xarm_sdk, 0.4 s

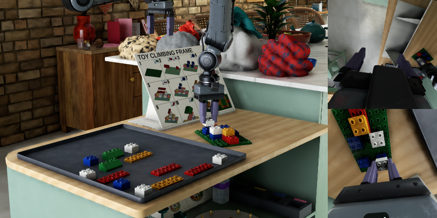R 379 -262 60, 0 1 -100, -87 48 0, 31. L 546 118 326, 0 0 -100, 0 -100 0, 94. Base. Camera -1076 -1389 540, 72 66 -24, 68 -74 0
right.set_servo_cartesian([379.4, -262.2, 59.9, 179.8, 0.2, -119.0])
right.set_gripper_position(276)
left.set_servo_cartesian([545.8, 117.8, 325.8, -180.0, 0.0, 0.0])
left.set_gripper_position(850)
base.move(0.0, 0.0, 0.0)

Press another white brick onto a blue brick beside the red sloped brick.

right.set_servo_cartesian([378.5, -261.9, 50.2, 179.9, 0.2, -119.0])
right.set_gripper_position(185)
left.set_servo_cartesian([545.9, 117.9, 325.8, -180.0, 0.0, 0.0])
base.move(0.0, -0.1, 0.0)
